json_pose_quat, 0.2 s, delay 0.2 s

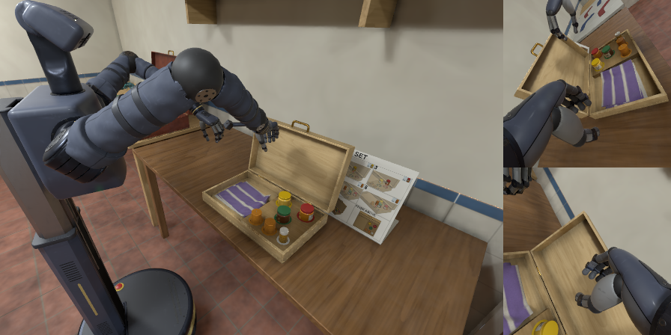R 639 -85 304, 33 11 -94, 57 77 29, 34, tips 15 22 124, 21 71 125, 4 72 125, -13 72 122, -28 74 109. L 505 191 239, 12 -10 -99, -56 81 -15, 42, tips 15 -19 125, 21 -75 126, 4 -75 125, -13 -76 122, -28 -78 109. Base. Camera 194 -818 708, 40 76 -51, 89 -45 2
{"right": {"position": [0.639, -0.085, 0.304], "rotation": [0.141, 0.321, 0.931, 0.105], "gripper": 0.034, "thumb": [0.015, 0.022, 0.124], "index": [0.021, 0.071, 0.125], "middle": [0.004, 0.072, 0.125], "ring": [-0.013, 0.072, 0.122], "little": [-0.028, 0.074, 0.109]}, "left": {"position": [0.505, 0.191, 0.239], "rotation": [0.042, -0.298, 0.951, -0.065], "gripper": 0.042, "thumb": [0.015, -0.019, 0.125], "index": [0.021, -0.075, 0.126], "middle": [0.004, -0.075, 0.125], "ring": [-0.013, -0.076, 0.122], "little": [-0.028, -0.078, 0.109]}, "base": [0.000, 0.000, 0.000]}

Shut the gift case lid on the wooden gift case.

{"right": {"position": [0.652, -0.085, 0.317], "rotation": [0.154, 0.356, 0.915, 0.110], "thumb": [0.015, 0.023, 0.125], "index": [0.021, 0.072, 0.125], "middle": [0.004, 0.071, 0.126]}, "left": {"position": [0.492, 0.215, 0.245], "rotation": [0.037, -0.305, 0.949, -0.069], "thumb": [0.015, -0.019, 0.124], "index": [0.021, -0.076, 0.126], "little": [-0.028, -0.077, 0.109]}}
